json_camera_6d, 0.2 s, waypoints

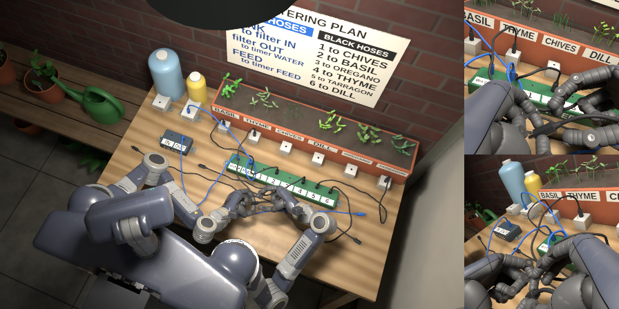R 99 161 1449, -83 26 49, -4 -91 41, 24, tips 15 28 124, 24 66 125, 6 67 125, -10 40 66, -21 39 59. L 82 174 1480, 79 22 57, 5 90 -42, 1, tips 18 -35 106, 18 -58 108, 6 -45 63, -10 -42 56, -22 -42 51. Base. Camera 2372, -2 -42 -91
{"right": {"position": [0.099, 0.161, 1.449], "rotation": [-0.554, -0.318, -0.769, -0.043, -0.912, 0.408], "gripper": 0.024, "thumb": [0.015, 0.028, 0.124], "index": [0.024, 0.066, 0.125], "middle": [0.006, 0.067, 0.125], "ring": [-0.010, 0.040, 0.066], "little": [-0.021, 0.039, 0.059]}, "left": {"position": [0.082, 0.174, 1.480], "rotation": [0.609, -0.363, -0.705, 0.048, 0.904, -0.424], "gripper": 0.001, "thumb": [0.018, -0.035, 0.106], "index": [0.018, -0.058, 0.108], "middle": [0.006, -0.045, 0.063], "ring": [-0.010, -0.042, 0.056], "little": [-0.022, -0.042, 0.051]}, "base": [0.000, 0.000, 0.000]}

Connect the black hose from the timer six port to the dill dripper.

{"right": {"position": [0.096, 0.164, 1.455], "rotation": [-0.567, -0.309, -0.763, -0.032, -0.918, 0.395], "gripper": 0.019, "thumb": [0.015, 0.033, 0.123], "index": [0.024, 0.065, 0.125], "middle": [0.006, 0.065, 0.125], "ring": [-0.010, 0.040, 0.064], "little": [-0.021, 0.039, 0.058]}, "left": {"position": [0.081, 0.174, 1.481], "rotation": [0.609, -0.364, -0.705, 0.048, 0.904, -0.425], "gripper": 0.001, "thumb": [0.018, -0.041, 0.103], "index": [0.019, -0.051, 0.104], "middle": [0.006, -0.044, 0.063], "ring": [-0.010, -0.042, 0.057], "little": [-0.022, -0.042, 0.051]}, "base": [0.000, 0.000, 0.000]}
